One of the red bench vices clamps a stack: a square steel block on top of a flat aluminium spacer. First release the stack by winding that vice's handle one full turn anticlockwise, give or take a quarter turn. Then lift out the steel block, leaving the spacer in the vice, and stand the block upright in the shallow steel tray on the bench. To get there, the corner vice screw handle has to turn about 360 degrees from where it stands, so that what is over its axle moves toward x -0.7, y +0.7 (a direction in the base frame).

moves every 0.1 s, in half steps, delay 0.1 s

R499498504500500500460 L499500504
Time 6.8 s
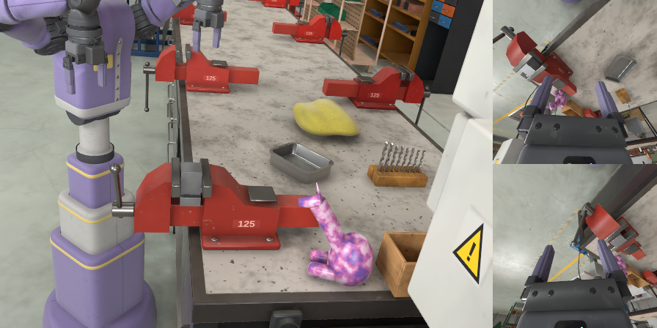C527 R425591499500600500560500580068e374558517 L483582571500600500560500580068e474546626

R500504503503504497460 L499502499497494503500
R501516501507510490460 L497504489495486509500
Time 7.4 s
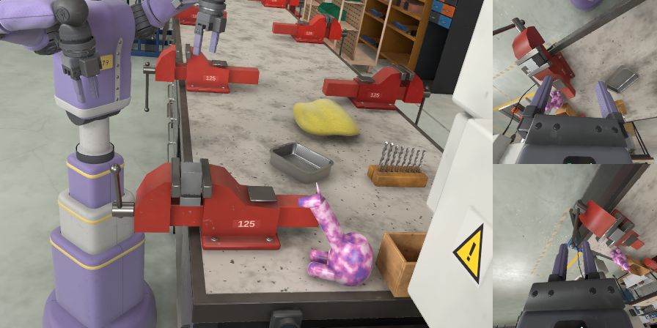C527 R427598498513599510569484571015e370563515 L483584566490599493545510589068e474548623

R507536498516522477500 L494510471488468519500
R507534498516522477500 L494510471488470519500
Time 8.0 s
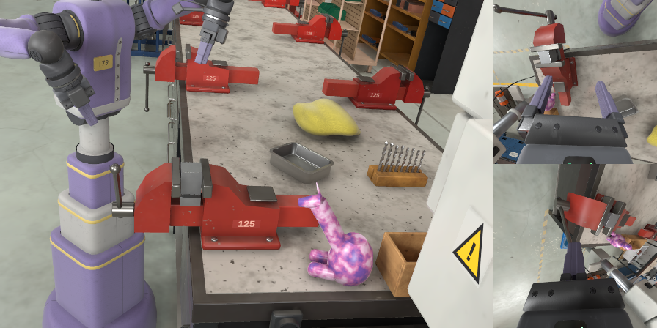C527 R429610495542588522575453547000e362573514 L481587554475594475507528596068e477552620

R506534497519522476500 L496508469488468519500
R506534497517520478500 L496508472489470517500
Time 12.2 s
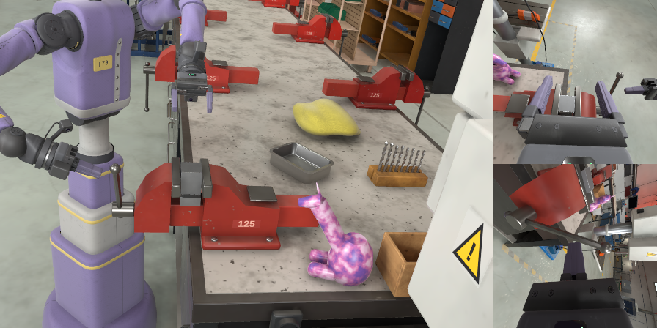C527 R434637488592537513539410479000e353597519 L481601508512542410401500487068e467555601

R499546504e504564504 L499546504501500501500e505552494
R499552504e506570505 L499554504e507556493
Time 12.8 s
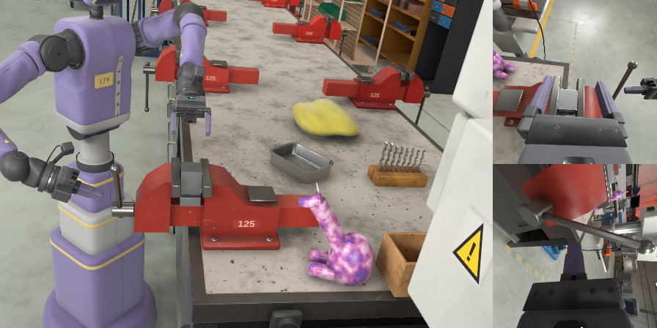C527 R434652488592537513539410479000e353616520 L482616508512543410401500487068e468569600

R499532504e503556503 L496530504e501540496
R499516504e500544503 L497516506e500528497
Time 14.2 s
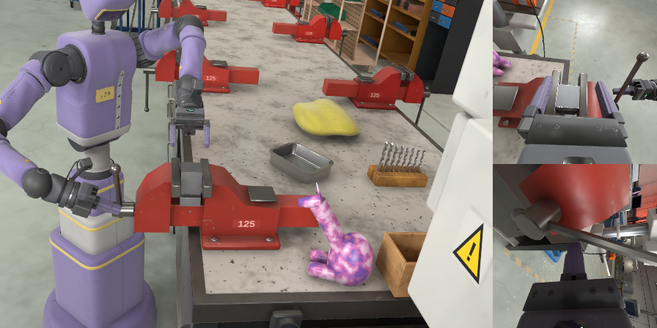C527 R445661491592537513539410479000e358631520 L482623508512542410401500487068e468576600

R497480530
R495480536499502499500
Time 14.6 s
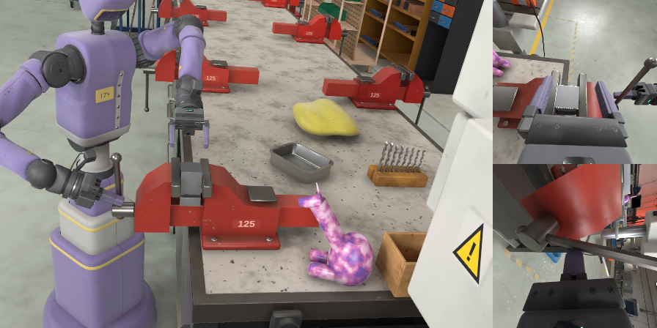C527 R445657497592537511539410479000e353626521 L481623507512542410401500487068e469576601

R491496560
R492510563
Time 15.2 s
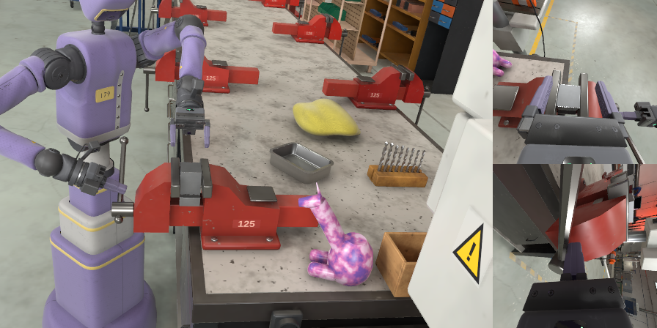C527 R443661512592538512539410479000e348624522 L482623508512542410401500487068e469576601

R492550520
R495552509
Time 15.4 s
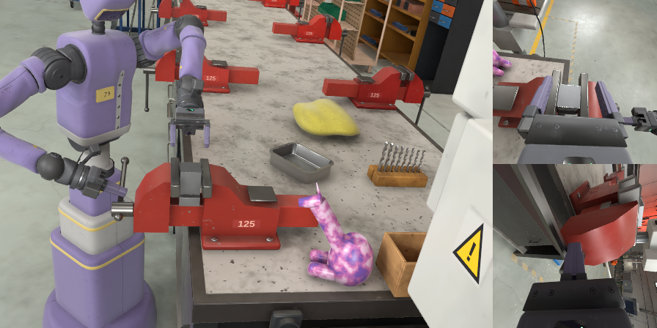C527 R442667516592537512539410479000e348630525 L481623508512542410401500487068e468576600

R497552497e515558528
R499550486e521556527
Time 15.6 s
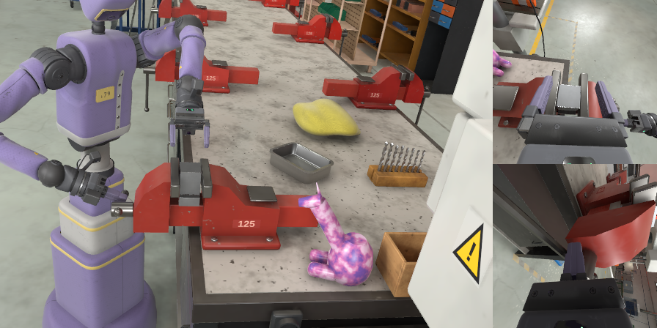C527 R442673516592537512539410479000e349636528 L481623508512542410401500487068e468576600

R500548476e528550523
R501540466e535544515
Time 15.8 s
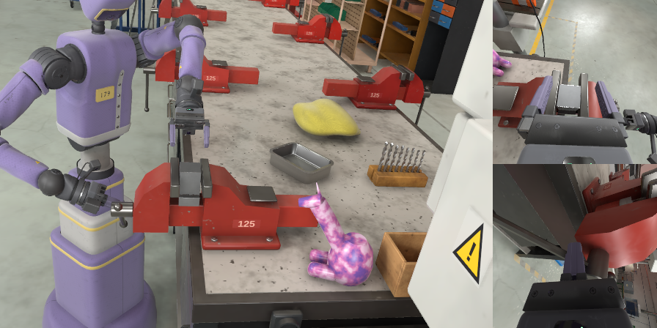C527 R442677514592537512539410479000e350639530 L481623508512542410401500487068e468576600

R504532457
R505522447
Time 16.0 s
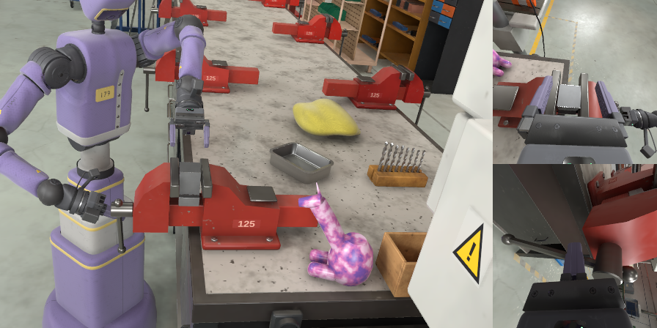C527 R442683510592537513539410479000e356645532 L481623508512542410401500487068e468576600

R506510440
R508494437
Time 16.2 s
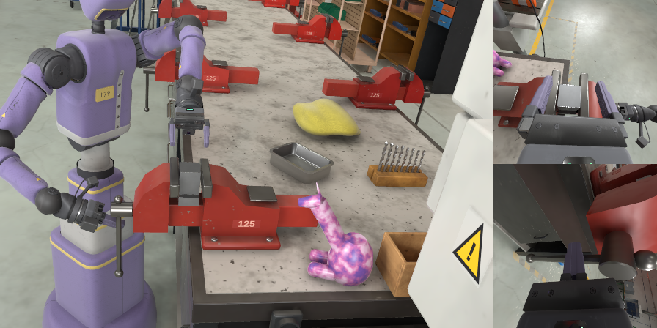C527 R443685504592537513539410479000e360646531 L481623508512542410401500487068e468576600

R510480436
R509462440
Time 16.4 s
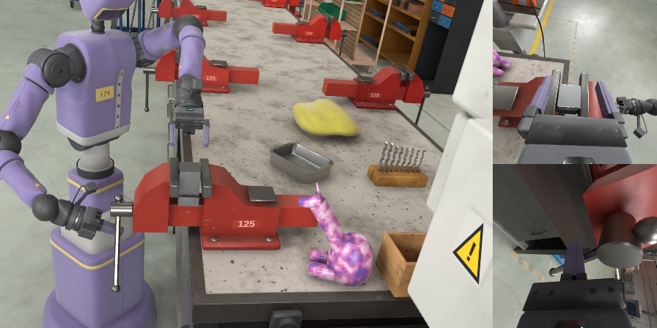C527 R443684498592537513539410479000e364646528 L481623508512542410401500487068e468577600

R508446450
R505434464
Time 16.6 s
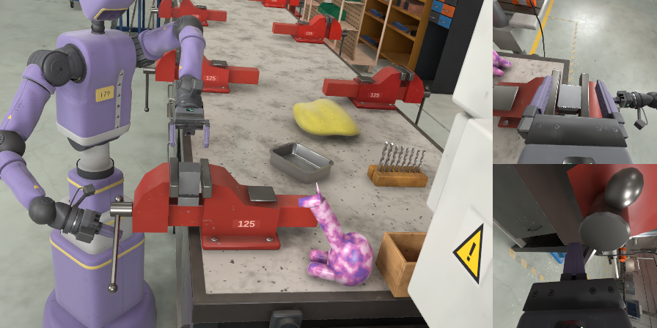C527 R444681493592538513540411479000e366645527 L481623508512542410401500487068e468577600

R503424481
R503422503
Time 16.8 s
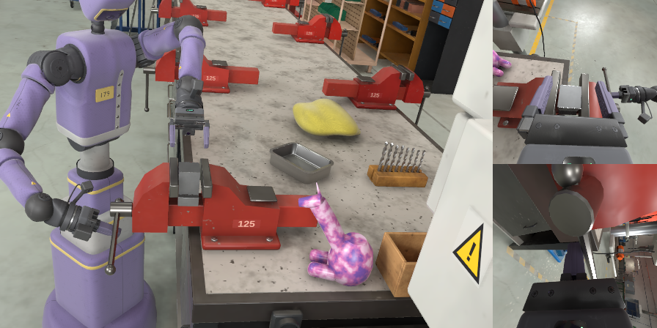C527 R444675489592538513540411479000e366642524 L481623507512542410401500487068e468577600

R501424517
R501436525
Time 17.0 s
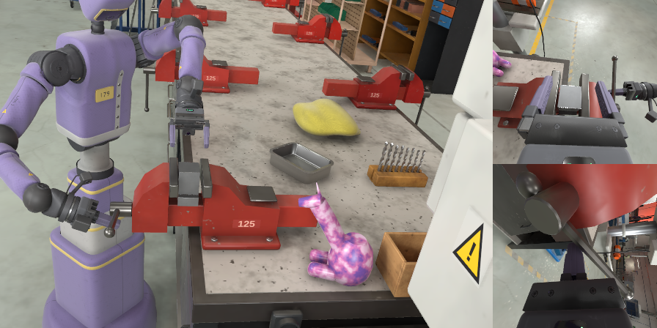C527 R444669489591538513540411479000e362638523 L481623507512542410401500487068e469576600

R501452528
R502468521
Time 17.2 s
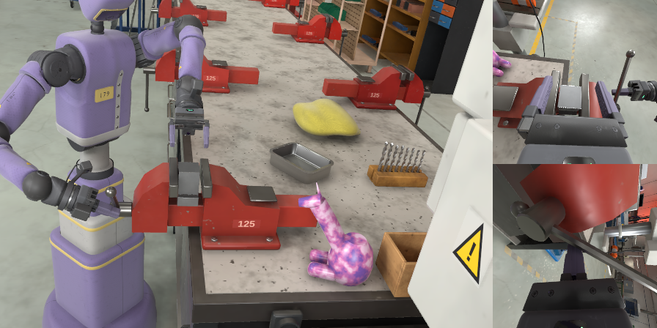C527 R443663491591538512540411479000e358635522 L481623507512542410401500487068e469576600

hold
hold
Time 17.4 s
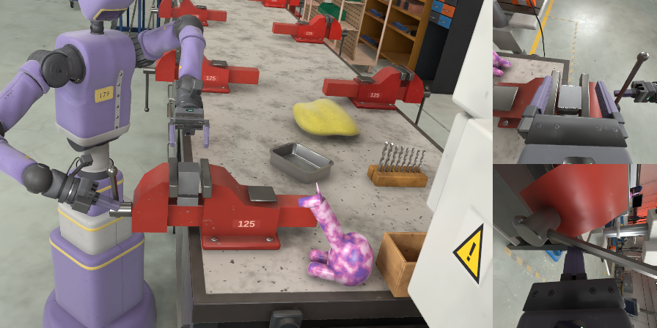C527 R443660492592538512540411479000e356633522 L481623507512542410401500487068e469576601

L499498504
R500492506 L499500504
R492490503 L499510504
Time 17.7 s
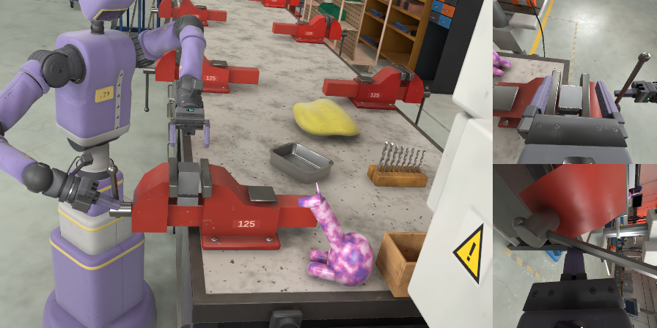C527 R443660493592538512540411479000e356633522 L481623508512542410401500487068e469576601

R481488497 L499524504
R462482482 L497540503
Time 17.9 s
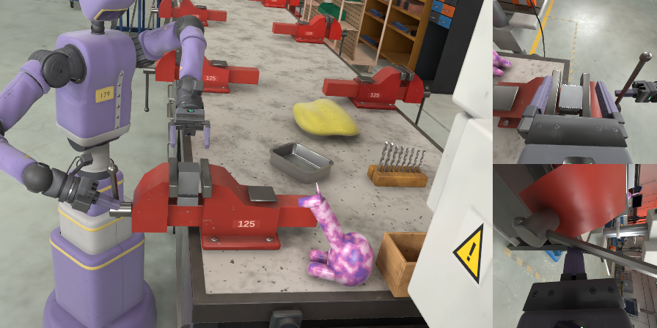C527 R443659492592538512540411479000e356632522 L482624508512542410401500487068e469577601

R450480463 L497552500
R454478450 L499548501
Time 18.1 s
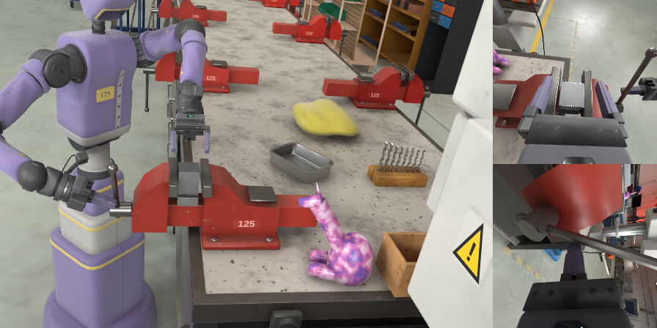C527 R438657489592538512540411479000e354630522 L482630508512542410401500487068e471582599

R464476445499500499540 L500536503
R475480459499500499540 L500524503
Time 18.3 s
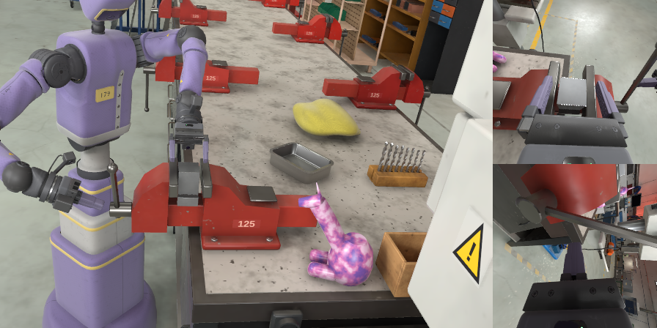C527 R433655483592537512539410479000e355629521 L481635507512542410401500487068e472585598

R486486477500500500540 L499518504
R494492492499500501540 L497510506
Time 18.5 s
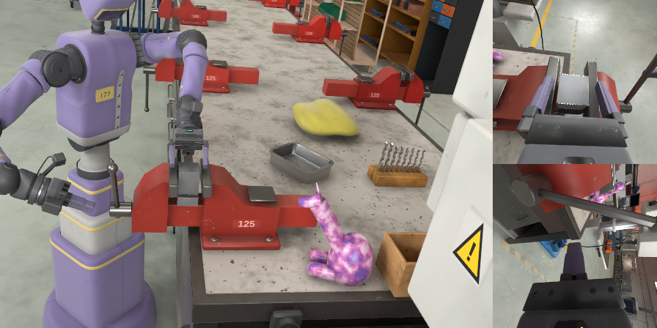C527 R431654479592537512539410479005e356629520 L482637507512542410401500487068e472586598

R497496500499500501540
R497498506500500500534
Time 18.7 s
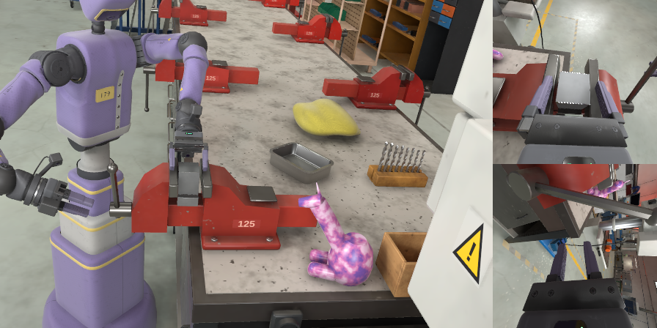C527 R431653477592538512539410480041e357629520 L482639507512542410401500487068e472587597

L499496504500500500469
hold
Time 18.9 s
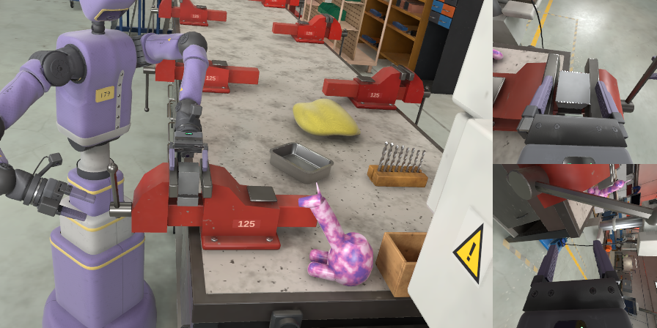C527 R431653477592537513539410480067e357629520 L481639507512542410401500487068e472587597

hold
hold
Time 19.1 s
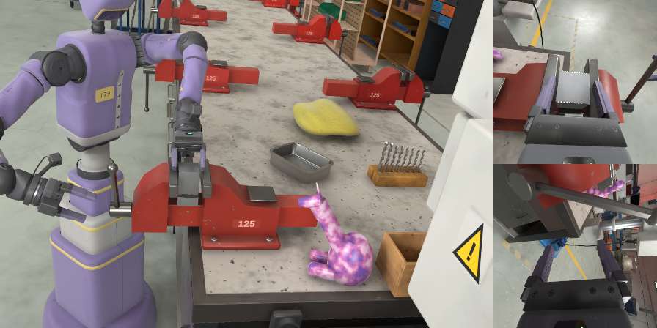C527 R431653477592537513539410480068e357629520 L482638507512542410401500487050e472587597

hold
hold
L497484503
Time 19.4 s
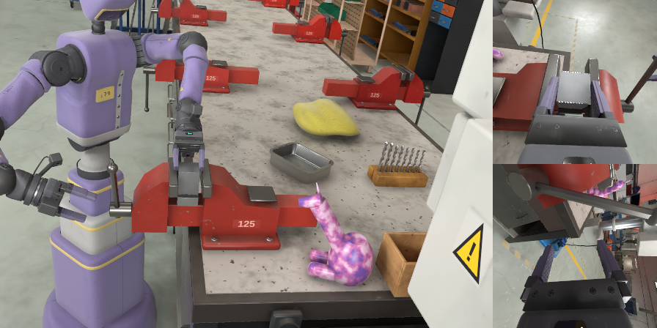C527 R431653477592537513539410480068e357629520 L482638507512542410401500487050e472587597

L497466503
R497496506 L499440504
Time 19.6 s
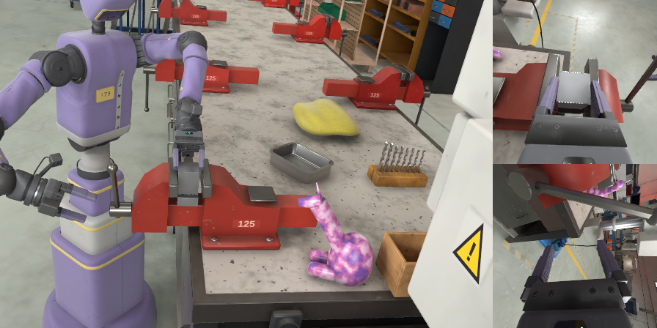C527 R431653477592537513539410479068e357629520 L482638507512543411401500487050e472586597

L498418509
L502400510497498500500
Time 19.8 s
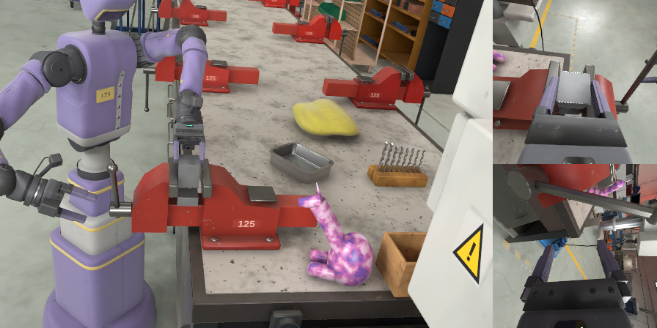C527 R431653477592537513539410479068e357629520 L482631507512544411401500487050e470582598

L509394514497496500500
L538426535496486499500
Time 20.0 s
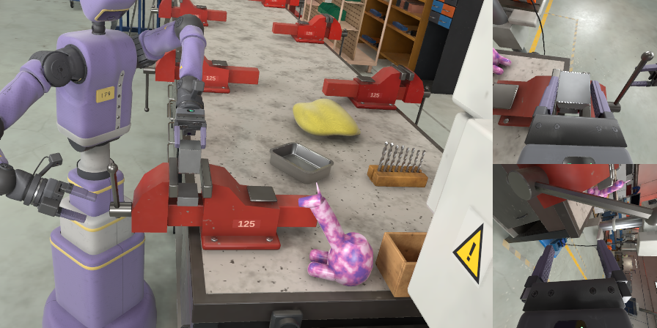C527 R431653477592537513539410480068e357629520 L482621508512544411401500486050e468576600

L569468561496476499500
L586496575496472499500
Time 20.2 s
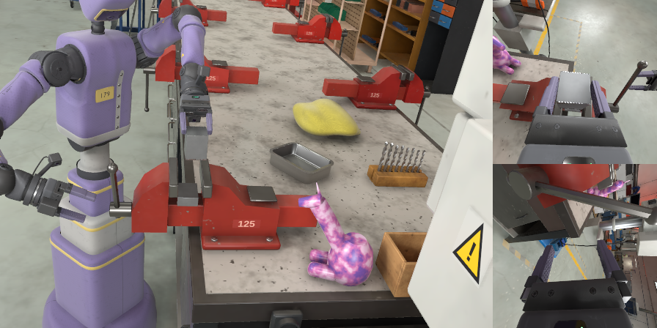C527 R431653477592537513539410480068e357629520 L487615512518544412402500480050e466570604

L587506580497472500500e532506540
L583512581497472500500e540518545
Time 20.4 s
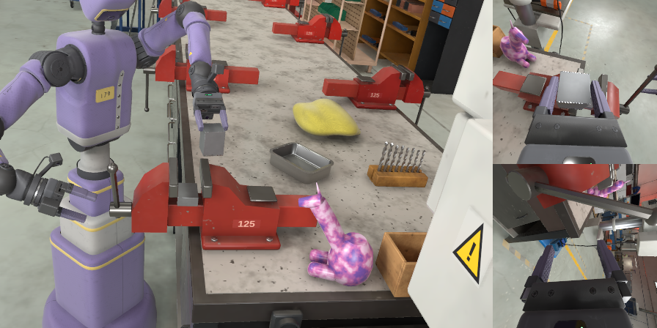C527 R431653477592537513539410480068e357629520 L497616521528543414405500470050e468568609

L580514581499472499500e543526548
L579516583499472499500e540528548
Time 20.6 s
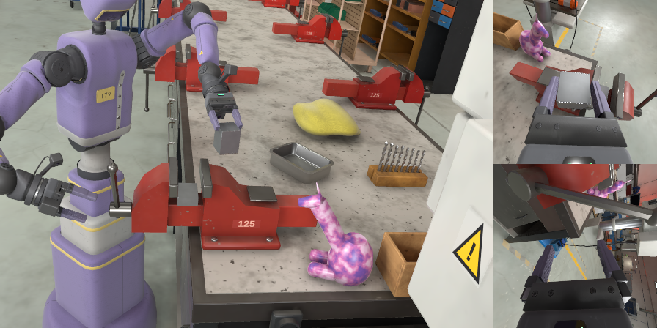C527 R431653477592537513539410480068e357629520 L508619531538543418410500457050e474570618

L577516584497472500500e538532548
L576518586497472500500e533534547
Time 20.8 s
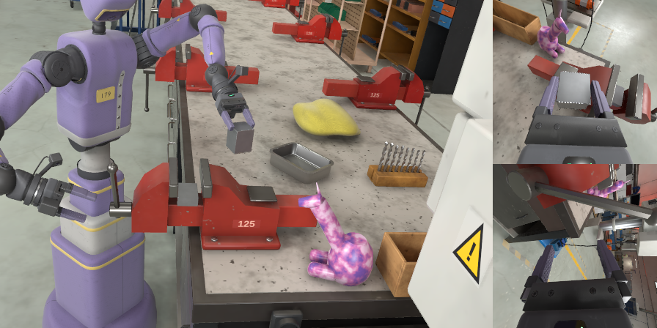C527 R431653477592537513539410480068e357629520 L516621540547543423414500448050e478573624

L576520586499472499500e529536545
L573522586499472499500e526538543
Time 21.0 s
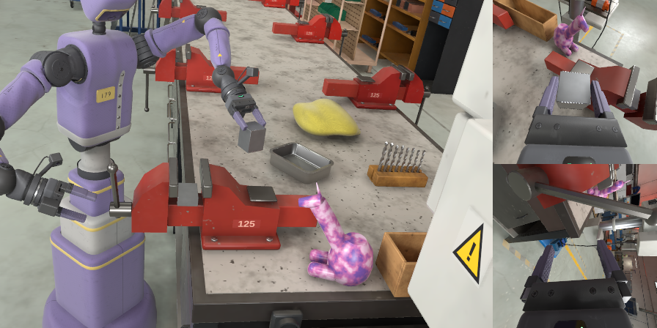C527 R431653477592537513539410480068e357629520 L523624546552543427419500442050e480574627

L571524589499472499500e525546547
L566524590499472499500e522550550
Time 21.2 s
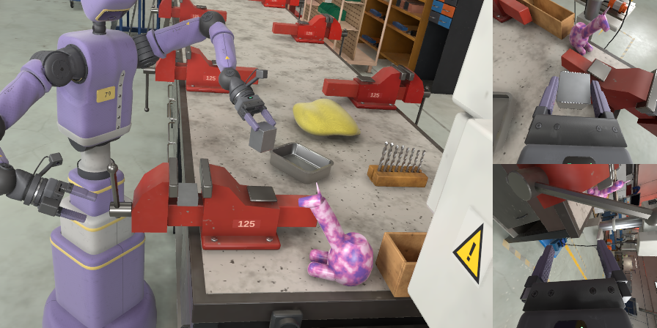C527 R431653477592537513539410480068e357629520 L531627555560543432425500434050e482578632

L566526590499474499500e519556547
L564528591499474499500e516560542
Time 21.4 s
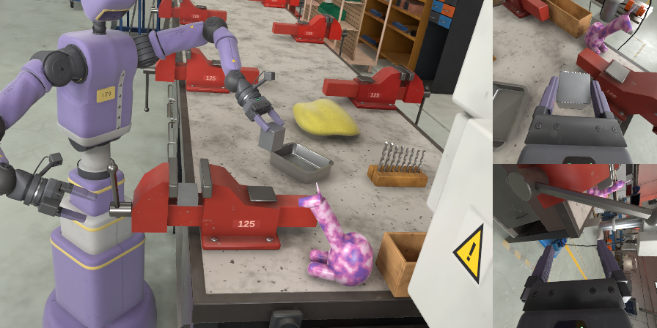C527 R431653477592537513539410480068e357629520 L538630564566543439432500426050e484583639

L562530592499474499500e510558539
L559530592499474499500e506558535
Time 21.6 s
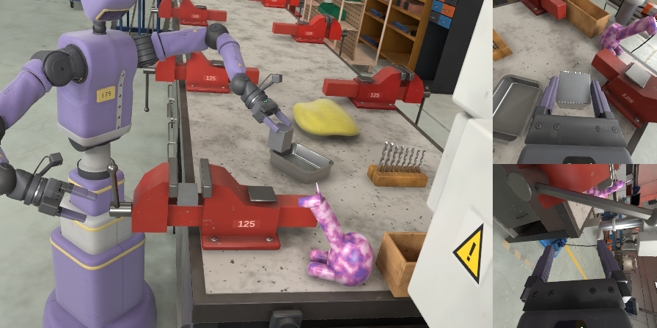C527 R431653477592537513539410480068e357629520 L545634574572543446440500420050e486589645

L555532591499474499500e501554531
L554534592500474500500e501548523
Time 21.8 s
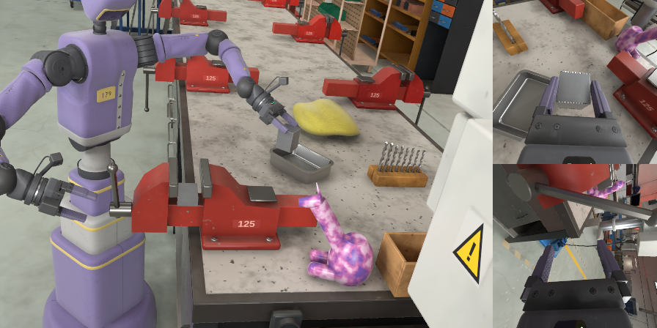C527 R431653478592537513539410480068e357629520 L552638584577543453448500415050e486595650

L552534591500474500500
L548534590499474499500
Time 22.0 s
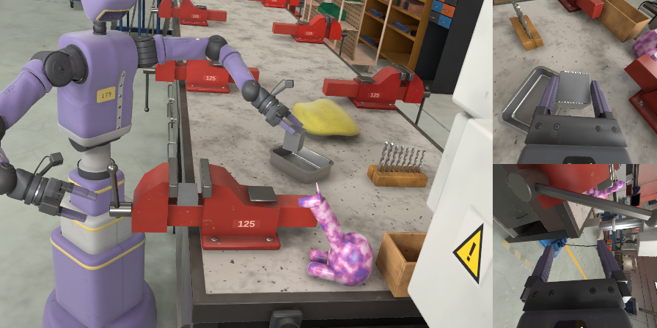C527 R431653478592538513539410480068e357629520 L559643594581543461456500410050e486601653

L543530583499476499500
L530520562500482500500
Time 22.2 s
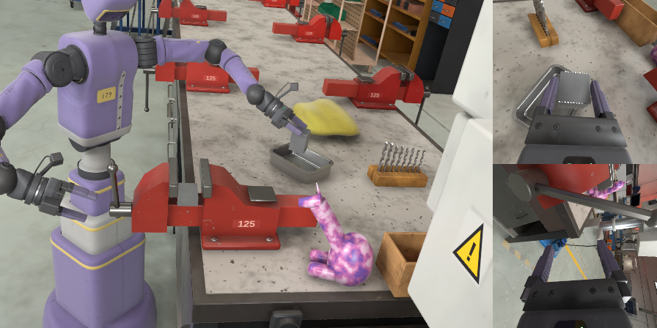C527 R431653478592538513539410480068e357629520 L566648606585543470467500406050e486606654

L516510539500490500500
L504500517500496497500
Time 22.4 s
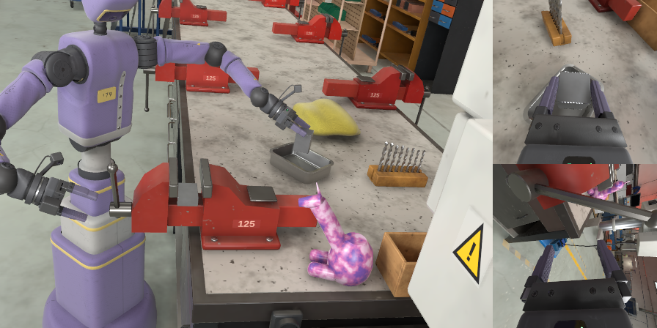C527 R431653478592538513539410480068e357629520 L569651610586543474471500404050e486607654

L497494503500498497500
hold
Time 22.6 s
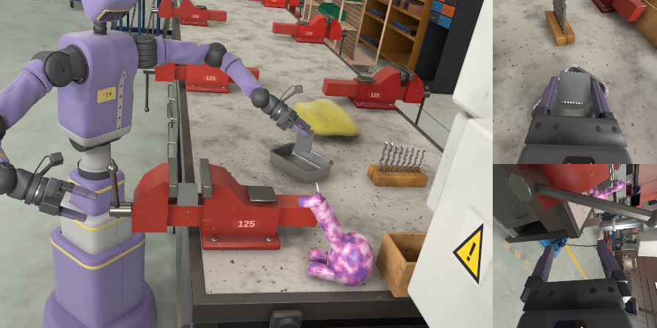C527 R431653478592538513539410480068e357629520 L569651611587543475472500404050e486607654

hold
hold
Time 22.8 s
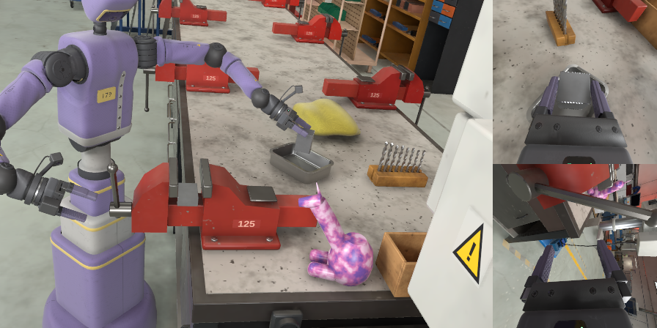C527 R431653478592538513539410480068e357629520 L569651611587543475472500404050e486607654

hold
L493490499
L493490496
hold
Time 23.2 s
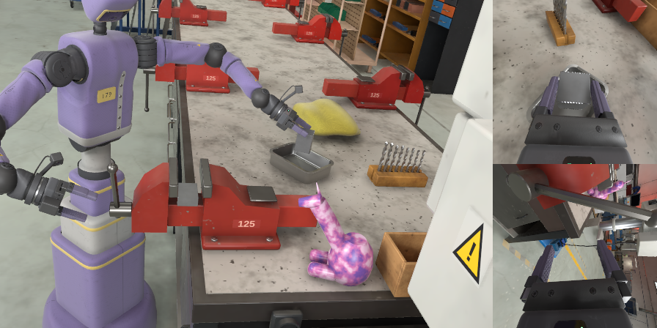C527 R431653478592538513539410480068e357629520 L569651611587543475472500404050e486607654

hold
hold
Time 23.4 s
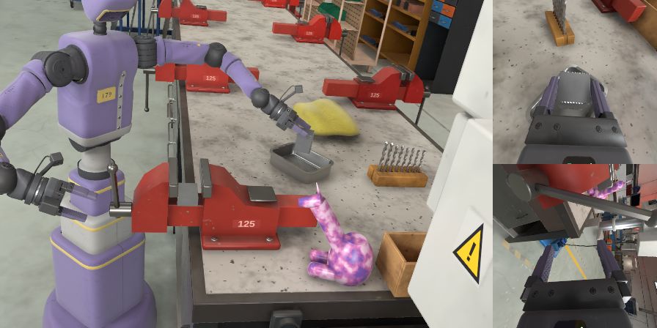C527 R431653478592538513539410480068e357629520 L569651610587543475472500404050e486607654

L494504500500500497500
L493518499498500496500
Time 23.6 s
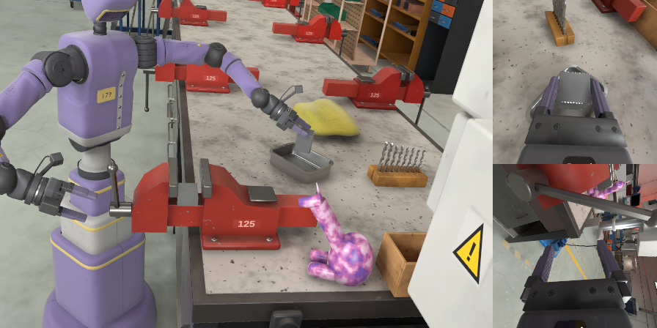C527 R431653478592538513539410480068e357629520 L569651610587543475472500404050e486608653

L493534499
L494546500
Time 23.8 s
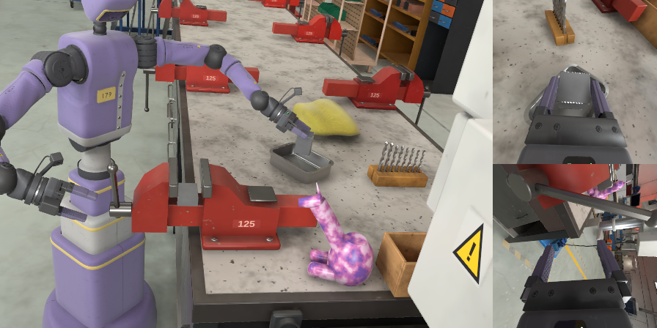C527 R431653478592538513539410480068e357629520 L569654610587541474472500404050e486611653

L494548500
L492542500
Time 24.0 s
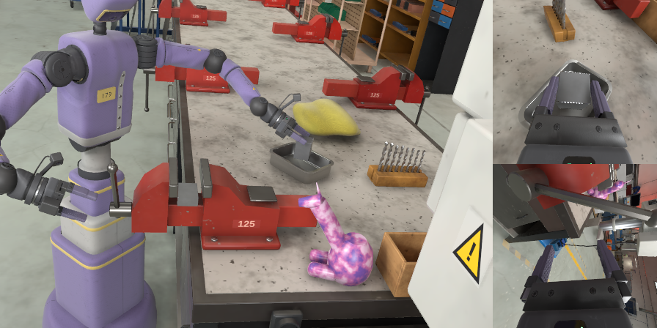C527 R431653478592538513539410480068e357629520 L569659610587541474472500404050e486613651

L492528500
L492516503
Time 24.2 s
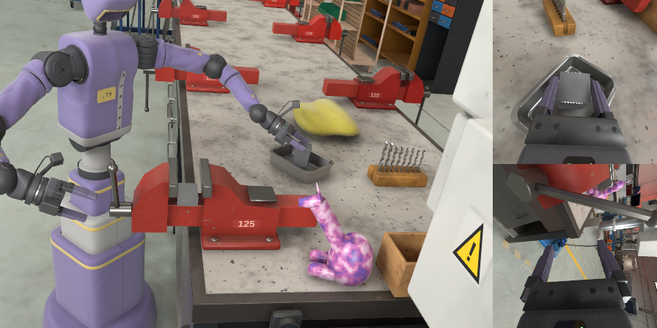C527 R431653478592538513539410480068e357629520 L569664610587541474472500404050e486617650

L493510502
L494506500
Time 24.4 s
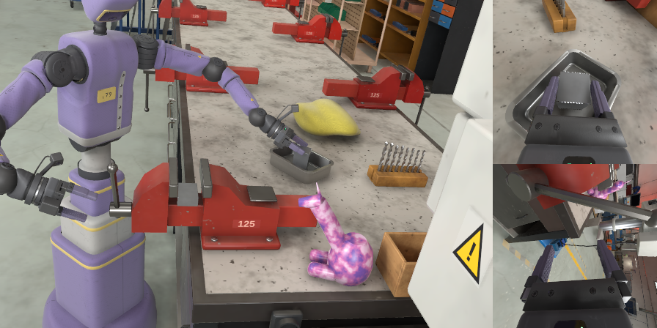C527 R431653478592538513539410480068e357629520 L569667610587542474472500404050e486618649

hold
hold
